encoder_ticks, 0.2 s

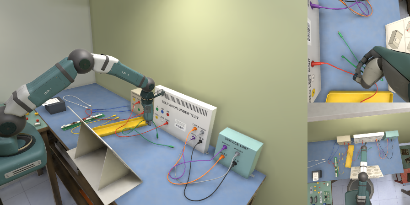R joints 8 50 72 59 125, 694 -73 131, 42 43 -80, -55 -58 -60, 0, tips 18 39 107, 19 52 108, 7 45 63. Torso joints 623. Base. Camera 13 -795 720, 63 64 -43, 73 -68 5
2142,2613,2863,2714,3474,0,18,39,107,19,52,108,7,45,63,623,0,0,2048

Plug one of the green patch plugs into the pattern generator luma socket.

2142,2612,2863,2714,3475,0,19,46,103,21,46,104,7,44,63,623,0,0,2048
